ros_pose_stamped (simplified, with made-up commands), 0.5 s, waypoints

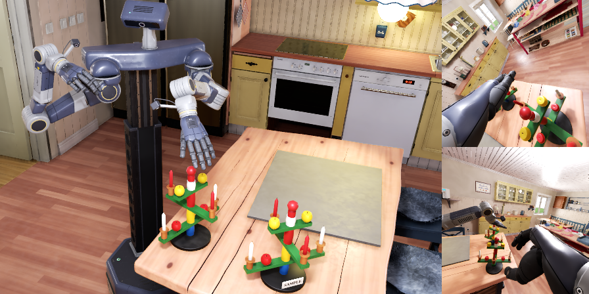R 338 -304 473, 35 58 -74, 91 0 42, 46, tips 15 16 125, 23 77 126, 6 78 126, -10 40 66, -21 39 59. L 677 -83 328, 5 3 -100, -99 11 -4, 29, tips 56 -104 73, 27 -143 97, 5 -153 103, -18 -144 98, -40 -121 87. Base. Camera 1888 -604 1063, -79 41 -46, 44 90 4
right_pose: {position: {x: 0.3381, y: -0.3038, z: 0.4728}, orientation: {x: -0.612, y: -0.704, z: -0.354, w: 0.063}}
right_gripper: {position: 0.0461}
right_thumb: {thumb_x: 0.0151, thumb_y: 0.0164, thumb_z: 0.1247}
right_index: {index_x: 0.0234, index_y: 0.0773, index_z: 0.1256}
right_middle: {middle_x: 0.0062, middle_y: 0.0777, middle_z: 0.1257}
right_ring: {ring_x: -0.0098, ring_y: 0.0403, ring_z: 0.0659}
right_little: {little_x: -0.0212, little_y: 0.0389, little_z: 0.0593}
left_pose: {position: {x: 0.6775, y: -0.0827, z: 0.3283}, orientation: {x: -0.669, y: 0.743, z: -0.004, w: 0.029}}
left_gripper: {position: 0.0289}
left_thumb: {thumb_x: 0.0564, thumb_y: -0.1043, thumb_z: 0.0733}
left_index: {index_x: 0.0266, index_y: -0.1434, index_z: 0.0972}
left_middle: {middle_x: 0.0045, middle_y: -0.1530, middle_z: 0.1026}
left_ring: {ring_x: -0.0177, ring_y: -0.1443, ring_z: 0.0979}
left_little: {little_x: -0.0397, little_y: -0.1210, little_z: 0.0874}
base: {forward: 0.0000, left: 0.0000, turn_left: 0.000}

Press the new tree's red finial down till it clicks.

right_pose: {position: {x: 0.3383, y: -0.3036, z: 0.4727}, orientation: {x: -0.612, y: -0.704, z: -0.354, w: 0.062}}
right_gripper: {position: 0.0462}
right_thumb: {thumb_x: 0.0152, thumb_y: 0.0162, thumb_z: 0.1247}
right_middle: {middle_x: 0.0062, middle_y: 0.0773, middle_z: 0.1257}
right_ring: {ring_x: -0.0099, ring_y: 0.0408, ring_z: 0.0654}
right_little: {little_x: -0.0210, little_y: 0.0396, little_z: 0.0585}
left_pose: {position: {x: 0.7049, y: -0.0942, z: 0.2835}, orientation: {x: -0.662, y: 0.735, z: -0.105, w: 0.108}}
left_gripper: {position: 0.0301}
left_thumb: {thumb_x: 0.0559, thumb_y: -0.1042, thumb_z: 0.0748}
left_index: {index_x: 0.0266, index_y: -0.1436, index_z: 0.0969}
left_middle: {middle_x: 0.0047, middle_y: -0.1535, middle_z: 0.1021}
left_ring: {ring_x: -0.0176, ring_y: -0.1445, ring_z: 0.0976}
left_little: {little_x: -0.0398, little_y: -0.1230, little_z: 0.0852}
base: {forward: 0.0000, left: 0.0001, turn_left: 0.000}
